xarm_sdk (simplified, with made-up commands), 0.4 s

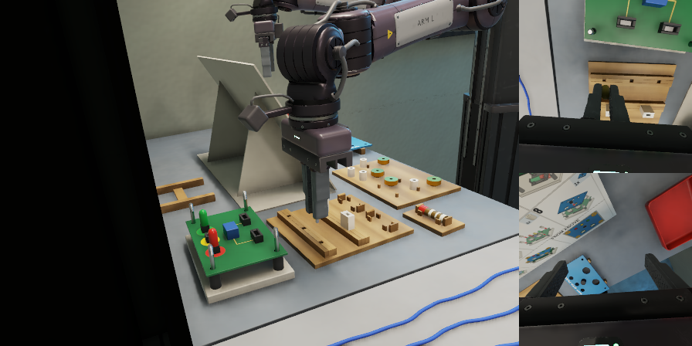R 429 -111 212, 0 0 -100, 0 -100 0, 110. L 327 444 77, 0 0 -100, 46 -89 0, 10. Base. Camera 334 938 322, 13 -93 -36, -99 -10 -9
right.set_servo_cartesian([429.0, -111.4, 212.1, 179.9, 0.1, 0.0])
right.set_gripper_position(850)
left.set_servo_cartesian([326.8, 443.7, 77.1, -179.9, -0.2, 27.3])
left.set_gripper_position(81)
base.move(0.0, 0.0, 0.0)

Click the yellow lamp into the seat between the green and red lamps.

right.set_servo_cartesian([429.2, -111.4, 211.9, 179.9, 0.1, 0.0])
left.set_servo_cartesian([399.8, 462.0, 111.0, -180.0, 0.1, 19.6])
left.set_gripper_position(0)
